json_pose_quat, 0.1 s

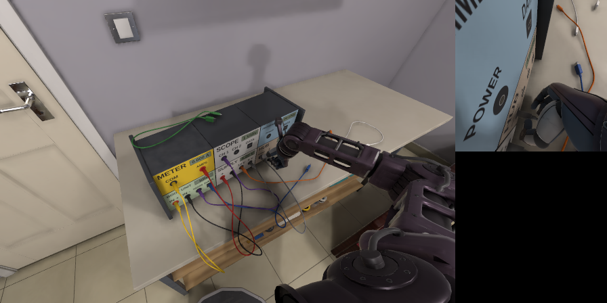R 483 -321 844, 40 59 -70, 3 -78 -63, 11, tips 14 23 91, 14 56 91, 6 37 62, -8 34 56, -18 33 49. Base. Head -22 47. Camera 126 -32 1362, 63 -25 -73, -37 -93 0
{"arm": {"position": [0.483, -0.321, 0.844], "rotation": [0.330, -0.921, 0.056, -0.198], "gripper": 0.011, "thumb": [0.014, 0.023, 0.091], "index": [0.014, 0.056, 0.091], "middle": [0.006, 0.037, 0.062], "ring": [-0.008, 0.034, 0.056], "little": [-0.018, 0.033, 0.049]}, "base": [0.000, 0.000, 0.000], "head": [-0.380, 0.817]}

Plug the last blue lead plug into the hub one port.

{"arm": {"position": [0.455, -0.360, 0.868], "rotation": [0.291, -0.927, 0.088, -0.222]}}
